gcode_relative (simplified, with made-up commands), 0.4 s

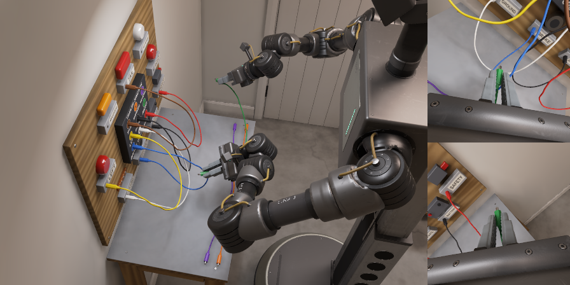R 521 -330 1070, 76 -14 -63, -40 -86 -30, 11. L 500 44 1016, 77 13 -63, 34 -91 23, 11. Base. Camera 329 861 2198, 11 -62 -78, -98 -20 1

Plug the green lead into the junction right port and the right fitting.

T1 G91 G1 X7.4 Y-8.1 Z32.9 A7.1 B-2.7 C8.4 S0.1
T2 G91 G1 X21.7 Y-70.4 Z47.1 A3.4 B0.4 C-8.6 S5.4
